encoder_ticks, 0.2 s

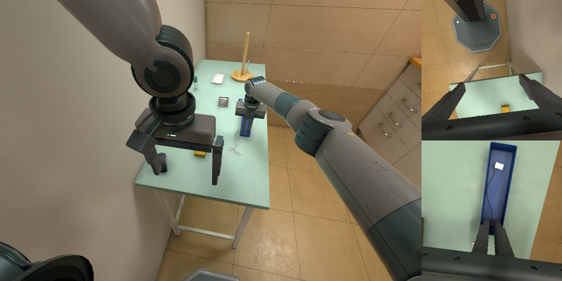R joints 76 -2 -84 31 -103 79 33, 795 -37 867, 4 1 -100, 0 -100 -1, 12. L joints 157 11 -142 143 136 -33 73, 344 115 1139, 0 0 -100, 0 100 0, 128. Torso joints 772. Camera 134 15 1497, 66 13 -74, 19 -98 0
2913,2030,1088,2404,876,2943,2427,12,3835,2174,438,3674,3590,1671,2881,128,772

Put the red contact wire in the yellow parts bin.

2918,2038,1089,2423,877,2952,2438,12,3835,2174,438,3674,3590,1671,2881,128,772
